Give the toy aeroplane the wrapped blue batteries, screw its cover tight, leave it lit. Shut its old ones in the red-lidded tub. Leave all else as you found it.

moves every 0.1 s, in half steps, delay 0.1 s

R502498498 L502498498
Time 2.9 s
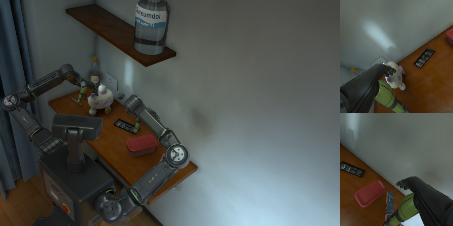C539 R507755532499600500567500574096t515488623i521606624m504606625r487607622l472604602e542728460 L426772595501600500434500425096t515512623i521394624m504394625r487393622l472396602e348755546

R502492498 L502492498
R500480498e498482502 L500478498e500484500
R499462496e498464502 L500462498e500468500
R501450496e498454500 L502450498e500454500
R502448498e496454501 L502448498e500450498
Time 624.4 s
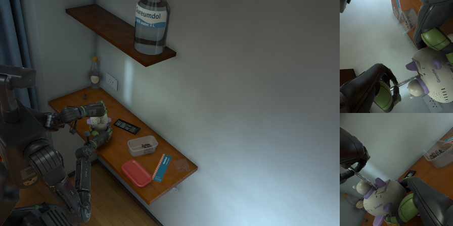C539 R447803572471512595596502528073t516503625i521592626m504590625r488585621l472604602e443822449 L446766575514521597401502514000t516463606i519447608m507455562r490456555l478458551e378804573

L492510503495560497500i509529467e406512561
L492510503497562496500e395500568
L494510503498562498500t507474482e389488569
L496512501498562498500e387472572
L496512501500562498500e385454572
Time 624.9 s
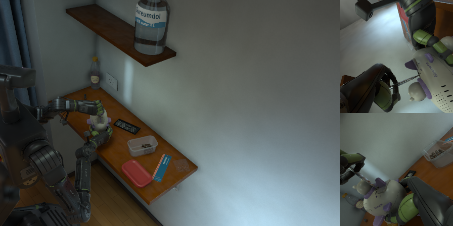C539 R446803572471512595596502528073t516503625i521592626m504590625r488585621l472604602e443821448 L447767574559521578420505560000t515461605i519445608m507455562r490456555l478458551e356805587

L496512503500562500500e391436569
L497508505498556500500e410422562
L497508505498546500500e427412555
L497508505498542500500e446408547
L497508505498538502500
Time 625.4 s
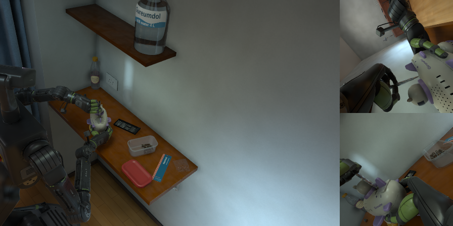C539 R446803572472512595596502528073t516503625i521592626m504590625r488585621l472604602e443822449 L447768572590520539460505591000t514461605i519445608m507455562r490456555l478458551e332787604

L499508506498532502500e480458517
L499508504498530500500e500502498
L498510502498534500500t508475483e514534486
L498510500500546500500e534544483
L496510501500558500500
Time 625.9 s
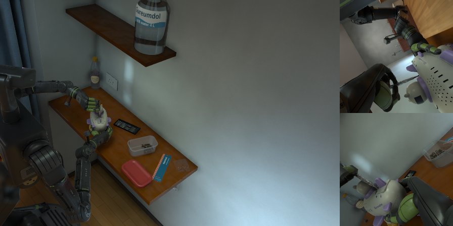C539 R446803572472512595596502528073t516503625i521592626m504590625r488585621l472604602e443822449 L447768573597520510489506599000t514461605i519445608m507455562r490456555l478458551e328780608

L496510503498564500500
L496508503498560498500
L498496500498538498500
L498482498500510500500
L499482494506472497500
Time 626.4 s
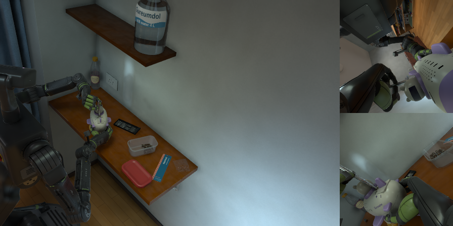C539 R446803572471512595596502528073t516503625i521592626m504590625r488585621l472604602e443822449 L446768572591520465535507594000t514461605i519445608m507455562r490456555l478458551e343785605

L498490488513438492500t507479487i508529471l501500500e427508499
L496496486513428490500t507481489i508528473
L499494490507442491500t507478486i508529470
L501494494503458495500t507475483i509530467
L503496495502464498500t506476485i509529470
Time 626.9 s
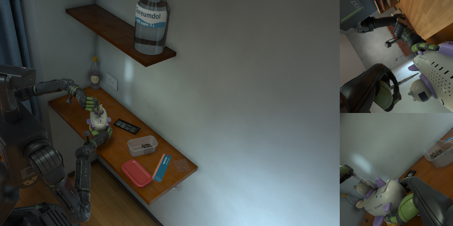C539 R446803572472512595596502528073t516503625i521592626m504590625r488585621l472604602e442822449 L446766572598515509491499600000t517462605i519445607m507455562r490456555l478458551e329783606

L503498493502466500500t505479488i508528473
L503498493500468500500t504483492i507526477m500499498r500500499l500499499e517524491
L503496495500466498500t504488495i506523481r500499498
L505498495502458500500t503492498i505520485r500500499
L508498497500444502500t503488496i505520483m500500501
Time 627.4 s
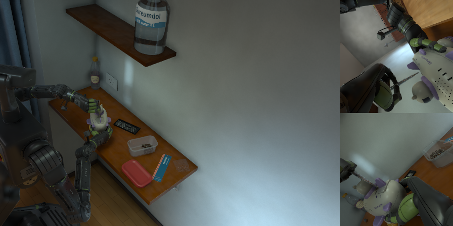C539 R446803572471512595596502528073t516503625i521592626m504590625r488585621l472604602e442822449 L446765572591514538461499592000t518463606i519447607m507454561r490456555l478458550e332786605

L508496499500434502500t503486494r500500501l500501501
L508496499498428502500t503480490i506521480r500500501
L509498503496418503500t504477486i507523476e647540405
L509498505492410503500t504473483i507525472
L504500499494426503500t505471481i508527469l501500500
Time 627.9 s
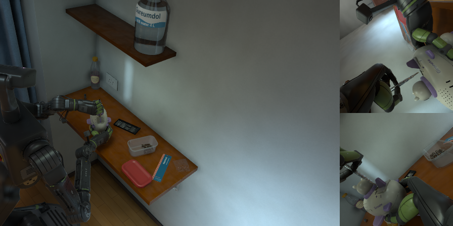C539 R446803572472512595596502528073t516503625i521592626m504590625r488585621l472604602e443822449 L447764574552516584415500553000t519465607i519448608m507454562r490456555l477458550e362802587

Rm501481498 L500500498498452502500t505471481i509528468m500501501
L498502500500472502500t504473483i508527469
L498502500502484502500t504477487i508526473m500500499r500500499e517504477
Lt503482490i507524476m500499498r499499498l500499499
Lt502486494i506522480
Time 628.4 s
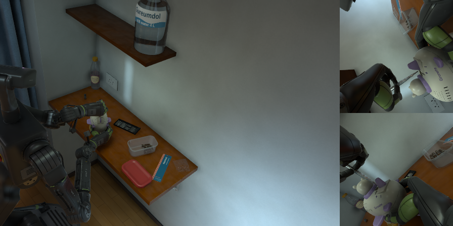C539 R446803572471512595596502528073t516503625i521592626m504590625r488585621l472604602e442822449 L446765575513520597401500513000t519462606i519447608m507455562r490456555l478458550e380802574

L498498500500500500500t501490497i505519484
Lt501489496m500500501r500500501
hold
L498498502502500502500
L497498505505500505500t502486494r500501501l501501501
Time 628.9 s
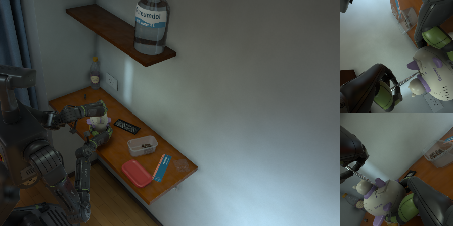C539 R446803572471512595596502528073t516503625i521592626m504590625r488585621l472604602e443822449 L446765575512519597401500512000t519465607i519448608m507454561r490456555l477457549e380802573

L495500505505500505500
hold
L496500501
hold
hold
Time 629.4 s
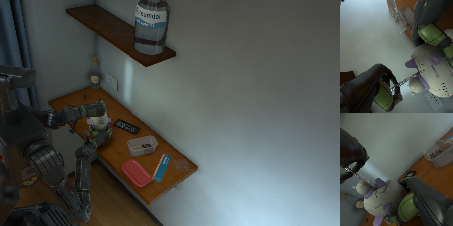C539 R446803572471512595596502528073t516503625i521592626m504590625r488585621l472604602e443822449 L446765576512517598401497512000t519465607i519448608m507454562r490457556l478458550e379802574

hold
L500498500502500502500
hold
hold
L498500500
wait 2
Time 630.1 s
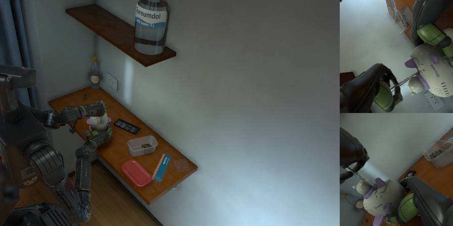C539 R446803572471512595596502528073t516503625i521592626m504590625r488585621l472604602e443822449 L446765576511516598401496512000t519465607i519448608m507454562r490457556l478458550e379802575

hold
L500498498500502502500t501486494m500501501
hold
L498498498
L498500498
hold
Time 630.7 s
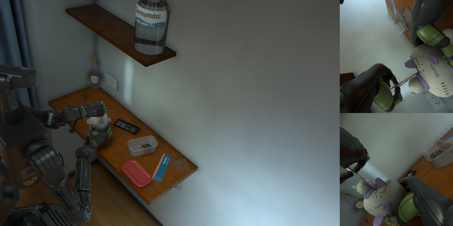C539 R446803572471512595596502528073t516503625i521592626m504590625r488585621l472604602e443822449 L446766576512516598401495513000t519465607i519448608m507455562r490457556l478458550e379802575

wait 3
L498496502
hold
L500498500502500500500
hold
L498500500
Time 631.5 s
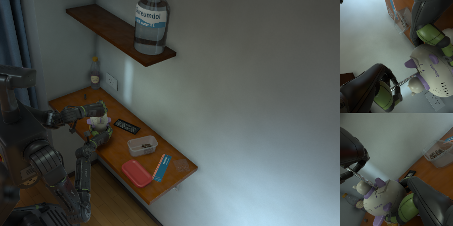C539 R446803572471512595596502528073t516503625i521592626m504590625r488585621l472604602e443822449 L446766576512516598401495513000t519465607i519448608m507455562r490457556l478458550e379802575

hold
hold
L498506500498500500500t500486493i504517485
L498512500496500501500
L498512500t501484492i505519483
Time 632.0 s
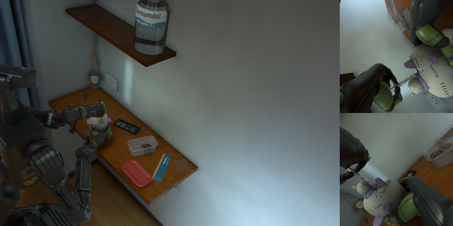C539 R446803572471512595596502528073t516503625i521592626m504590625r488585621l472604602e443822449 L446766576512516598401495513000t518465607i519448608m507455562r490457556l478458550e379802575

L498510500498500500500t503481490i506521480
Lt503478488i506523477
Lt504476486i507525474
L498508502498504502500t505472482i508527469
L496510503496520501500t506471480i509528467
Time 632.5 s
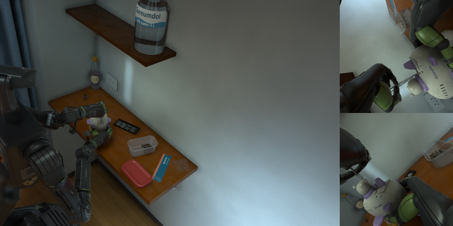C539 R446803572471512595596502528073t516503625i521592626m504590625r488585621l472604602e443822449 L446767575513517598401496513000t517464606i519447608m507455562r490457556l478458550e378803574

L494510503496540499500t506472481
L494510503497548496500
L494510503497550496500
L494510503498550498500t506475482
L496510501498548500500
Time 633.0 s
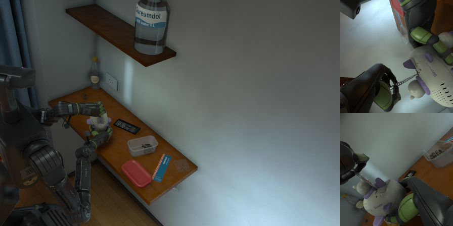C539 R446803572472512595596502528073t516503625i521592626m504590625r488585621l472604602e443822449 L446767575544517588411499545000t516461605i519445608m507455562r490457556l478458550e364805583

L498510500498532500500
hold
hold
hold
hold
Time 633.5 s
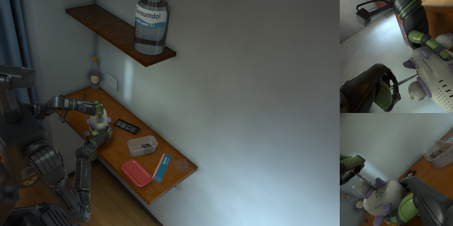C539 R446803572472512595596502528073t516503625i521592626m504590625r488585621l472604602e443822449 L446767574563517576423500564000t516461605i519445608m507455562r490457556l478458550e353803590

hold
L499512504498520500500
L497512505496542499500
L495512505496550499500
L497512505498552498500t507475483i509531466
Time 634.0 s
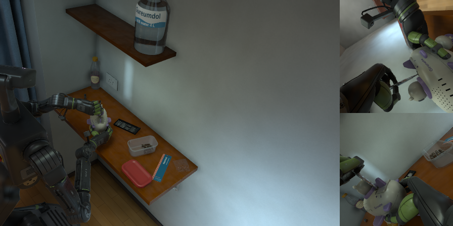C539 R446803572472512595596502528073t516503625i521592626m504590625r488585621l472604602e443822449 L447767574574517566433501574000t515461605i519445608m507455562r490457556l478458550e345800594

L499512504498550500500t507475484i509531468
L499510504498546500500i509531467e434396557
L499496506498530500500e460410542
L499482508
L501482496506492499500t507477485e516514496
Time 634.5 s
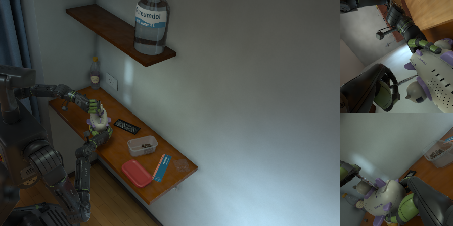C539 R446803572472512595596502528073t516503625i521592626m504590625r488585621l472604602e443822449 L447768573593517532467502594000t516461605i519445607m507455563r490457556l478458550e328779608

L500492490512474498500t506480488i508529472m500499499r500499499e538564472
L500496488514464498500t505484492i507527476m500499498r500499498l500499499e551580460
L500496490514460498500t504488495i506524480
L503498491512454498500t504486493i506525478r500500499
L507498493508438499500t505480489i507526475m500500501l500500501
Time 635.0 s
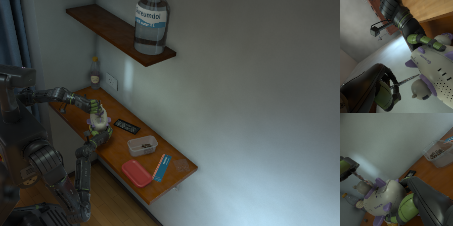C539 R446803572472513595596502528073t516503625i521592626m504590625r488585621l472604602e442821449 L447765573584511553447495585000t516462606i519446608m507454561r490456555l478458550e338792602

L508496497502424502500t506475484i508527470r500500501
L508496501494416503500t506471481i509528467
L507498503490420503500e635512405
L502500500492440503500e593506419
L500502498498460502500t505473482
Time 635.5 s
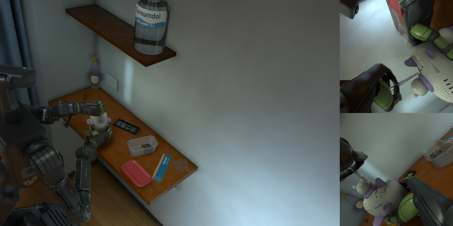C539 R446803572471512595596502528073t516503625i521592626m504590625r488585621l472604602e442822449 L447765575533514593406495534000t517462606i519446608m507454562r490456555l477458550e371803580

L498502500502476500500t505476485i509529469
L498500500502488500500t504480489i508527473m500500499r500500499l501500499
Lt503485492i507525477m500500498r500499498l500499498
Lt503489495i506522481
Lt502491497i505520483m499500500r500500499l501500500
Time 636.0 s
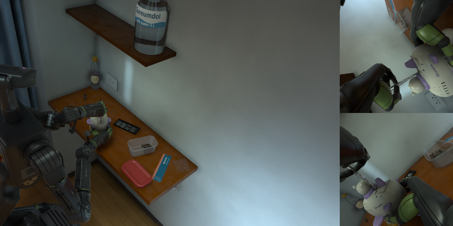C539 R446803572471512595596502528073t516503625i521592626m504590625r488585621l472604602e442822449 L446765575512515598401494513000t518462606i519446608m507454561r490456555l478457550e379803573

Lt502489496r500500501l501501501
L498496500
L498482502497498496500i505518484m500500502r500500501l500501501
L500466502497498494500
L500452500e530464512
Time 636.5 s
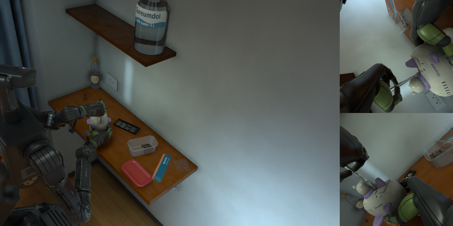C539 R446803572471512595596502528073t516503625i521592626m504590625r488585621l472604602e442822449 L446764576512516598401495513000t518465607i519448608m506454561r490456555l478458550e380802573

L498450500500500498500e530454524
L498468500e517470516
hold
L498498500
hold
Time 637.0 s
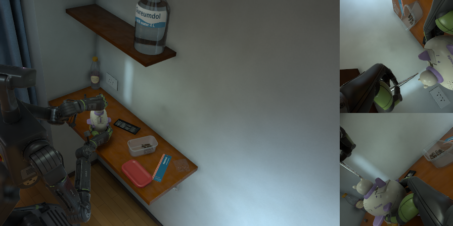C539 R446803572471512595596502528073t516503625i521592626m504590625r488585621l472604602e442821449 L446755576512516598401497513000t518465607i519448608m506454562r490456555l478458550e385795576

hold
L485518547501498506500
L472536593504494512500
L464542613504494514500
L462542611502494514500t500486494l501500501
L455538606502494512500
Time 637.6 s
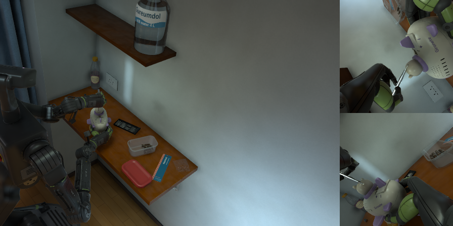C539 R446803572471512595596502529073t516503625i521592626m504590625r488585621l472604602e443821449 L442762591508515599401490510000t520467609i519449607m506454562r490456555l478458550e373798584

L449532603502494512500t498481489
L443526602501494508500t499477486i505519483m500501500
L438522600499492504500t499481489i504516486
L438518600492492499500t499482490i504516487
L442514598485490492500
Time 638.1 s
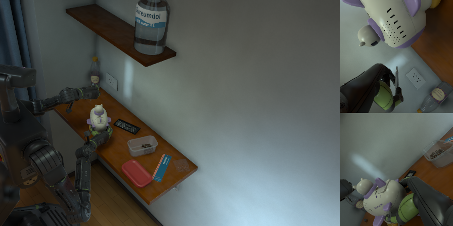C539 R446803572471512595596502528073t516503625i521592626m505590625r488585621l472604602e443821449 L428771620500515599402481503001t520468609i519449606m506455562r490456556l478458551e348800594

L466510584471486480500
L500510567457480468500
L542514536446478464500t499480488i504517486
L574522505443478468500
L589534476441478487500t499476485i505519484
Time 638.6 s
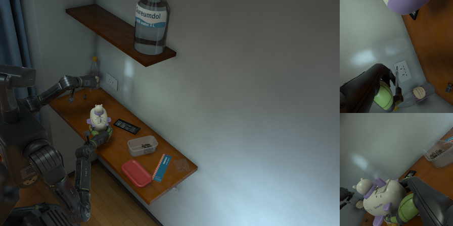C539 R446803572472513595596502528073t516503625i521592626m505590625r488585621l472604602e443821449 L423776640493547588400501492001t520468609i519449606m506455562r490456556l478458551e346799595

L587546459440482507500t500473482i505521481
L552558454446496528500t501471478i506523478
L510564460450510544500t502468475i507525475e544460508
L475564469453522550500t502466472i507526473e510462523
L456560476452530546500i507527472
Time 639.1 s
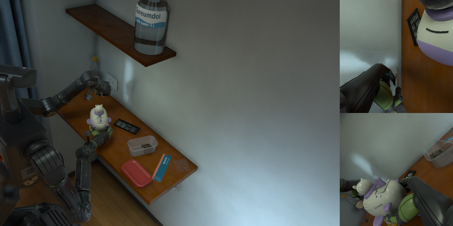C539 R447803572471512595596502528073t516503625i521592626m505590625r488585621l472604602e442822449 L439792631475581552403480485000t520467609i519449606m506455562r490456556l478458551e370792592

L446556480451538538500t502469475i508528471
L444550480450544528500t502472479i508530470e480492517
L445540482447548514500t505474477i507526477r500501500e460488530
L443530484446548502500e447484536
L446522488446548490500t505473476i507526476e440486533
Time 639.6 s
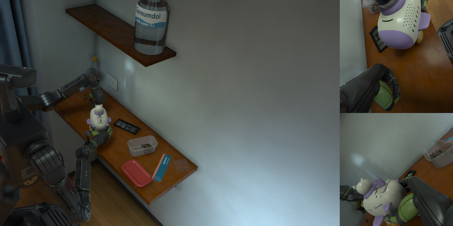C539 R447803572471512595596502528073t516503625i521592626m505590625r488585621l472604602e443822449 L425808624461588526419453535000t519459605i520449606m506455562r490456556l478458551e366787597

L454516489450544479500e444486529
L473508492469526482500e464492516
Li507527475e487496506
hold
Li507526476
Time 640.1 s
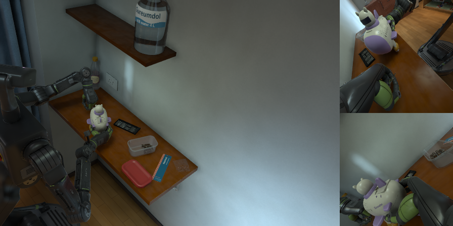C539 R446803572471513595596502528073t516503625i521592626m505590625r488585621l472604602e443821448 L416812621475597505432479571000t518458605i519449606m506455562r490457556l478458551e354785603

R500498498 L500498498500500500500t504478480i506523480m500499498r499499498l500499498
Lt503481484i505520484m500499497
Lt502485487i504516487
Lt501489490i503512491m500499498r500499498l500499498
Lt500494494i502508495m500499498r500499498
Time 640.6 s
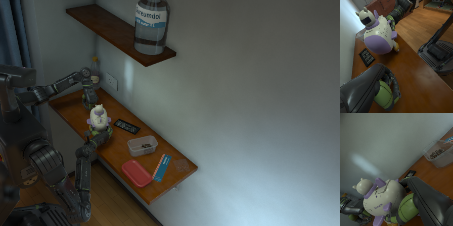C539 R446803572471513595596502528073t516503625i521592626m504590625r488585621l472604602e443822449 L416812621474597505432479571000t518459605i519449606m506454560r490456554l478457549e354785603

Lt500499497i502503498r500499498l500499499
L489516496486512490500t499504500i500498501m500499499e482500505
L473540494468526475500i500497501m500501503r500500502l501501503e461504508
L473544496470524476500i499497501m500502506r500501504l501502504e467502507
L488532498t501492496i501507496m500502507r500502506l501503505e482500503
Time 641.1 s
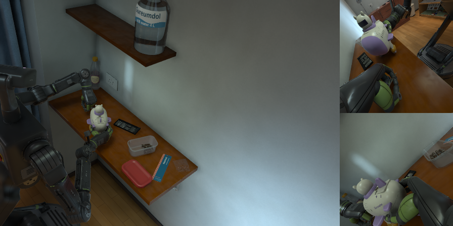C539 R447803572471513595596503528073t516503625i521592626m504590625r488585621l472604602e443822449 L414817620482598496438492578000t518463604i520448606m506454559r490456553l477457548e350785604

L498516498t503480487i504518486m500501506l501502504
L499504496500500500500t505472477i505525475m500500502r500500501l501501502
Lt505476480i504522479m500499498r500499498l500499498
Lt505480484i505519483l500499498
R500498498 Lt504484488i504515487m500499497r500499498l500499498
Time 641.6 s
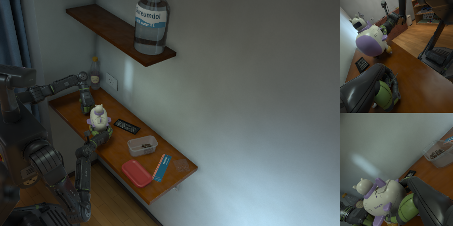C539 R446803572471513595596502528073t516503625i521592626m504590625r488585621l472604602e443822449 L413822620487599491442500582000t517459604i520450606m506456564r490458558l478459553e348785604

Lt503488491i503512491m500499497r500499498l500499498
Lt503492494i503508494r500499498
L501496496t502497497i502503497m500499498r499499498l500499498
Lt501502500i501499500m500499498r499499498l500499498
L502496498t501505501i501496501m500500501l500499500
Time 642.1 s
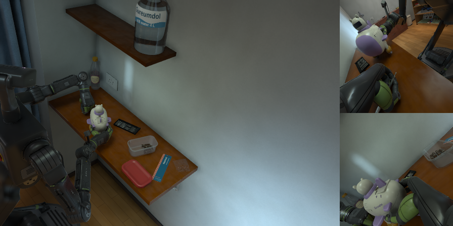C539 R446803572471513595596502528073t516503625i521592626m504590625r488585621l472604602e443822449 L413822620487599491442500582000t517460603i520450606m506454560r490456555l478458549e348785604

Li499496502m500502504r500501502l501501502
Lt500502500i499499500m500502506r500502504l501502504
Lt502486492i502513491m500502506r500502505l501502505
Lt500500502i499499501m500501511r500503510l501503509
hold
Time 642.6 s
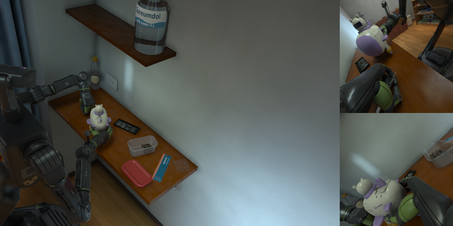C539 R446803572471513595596502528073t516503625i521592626m504590625r488585621l472604602e443822449 L413821620487599491442500582000t518462603i520449605m506456565r490458558l478459552e348785604

Lt500502503
Lt500499501
Li500502499
Lt500497500i500503499
Lt500508501i499491499
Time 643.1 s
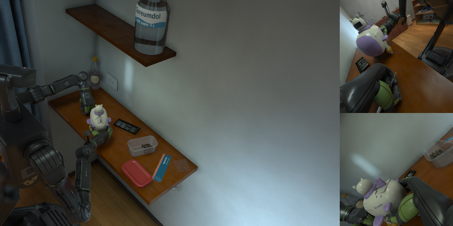C539 R446803572471513595596503528073t516503625i521592626m504590625r488585621l472604602e443822449 L413821620487599491442500582000t518461606i519444609m507457571r490460566l479461559e348785604

Lt500512502i498486498
Li498485497m500499504
Lt500506500i498491497
Lm499500504
Lt500500499i500501498
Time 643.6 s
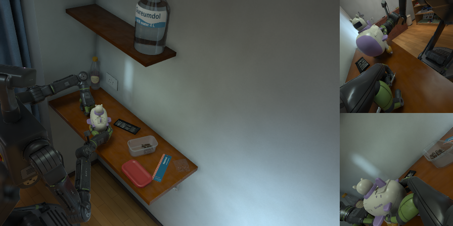C539 R446803572471513595596503528073t516503625i521592626m504590625r488585621l472604602e443822449 L413821620487599491442500582015t517473607i517428607m507456574r490460566l479461559e348785604

L500494498i500504501m499500500
L500482498i501505502m500500498e495486507
L500462498i501505501e490472516
L500430498e487452524
L500414498i500502500e488442526
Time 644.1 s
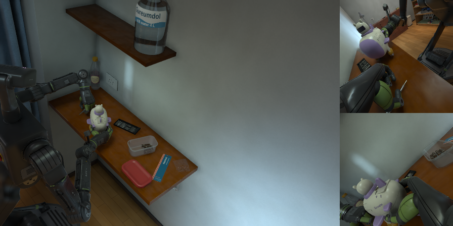C539 R446803572471513595596502528073t516503625i521592626m504590625r488585621l472604602e443822449 L413816620487599491442500582013t517472606i518433608m506456574r490460566l479461559e347782606

L500440498e494460515
hold
L500498498
hold
hold
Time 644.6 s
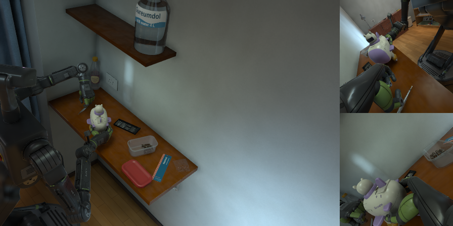C539 R446803572471513595596503528073t516503625i521592626m504590625r488585621l472604602e443821448 L413807620487599491442500582012t517472606i518434608m506457574r490460566l479461559e346774609

hold
hold
hold
hold
hold
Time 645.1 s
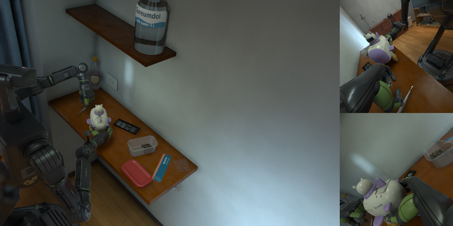C539 R446803572471513595596503528073t515503625i521592626m504590625r488585621l472604602e443821448 L413807620487599491442500582012t517472606i518434608m506457574r490460566l479461559e346774609

L528500484506510489500
L549504476513516480500t500498499i500503499
L527518502513500482500t499500500i500501500
L489530532510482486500t500496499i500504498m500500499r500500499l500500499
L476522532507484493500t500500501i500499500m501500500r501500500l501500500
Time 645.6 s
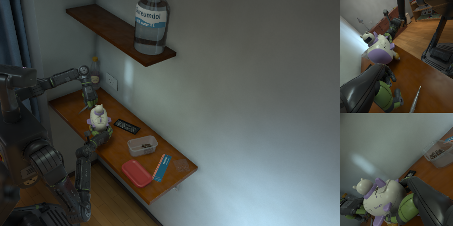C539 R447803572471512595596503529073t515503625i521592626m504590625r488585621l472604602e443821448 L419810620498600499444500583010t517471606i518435608m506457574r490460566l479461559e347776608

Rt504554487m500480497 L488506512502494498500i500499500m500500501
Lm500500501r500500501l500500501
Lt500501500
hold
hold
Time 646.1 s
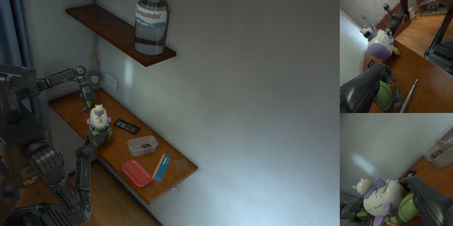C539 R446803572471513595596502528073t516503625i521592626m504590625r488585621l472604602e443821448 L417812623500600500440500580010t517471607i518434607m506457574r490460566l478461560e342778608

hold
L472492462502498500500
L444488423504496499500
L429486406504496499500e392510492
L434488409504490499500
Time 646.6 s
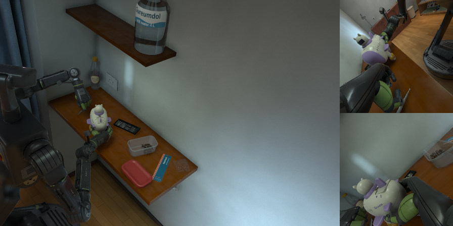C539 R446803572472513595596502528073t516503625i521592626m504590625r488585621l472604602e443821448 L409810612500600502439499579011t517471606i518434607m506457574r490460566l478461560e332780608

L446492439502474500500
L465496481498460500500
L498502539496456501500
L529506583496462501500
L547506600498470500500
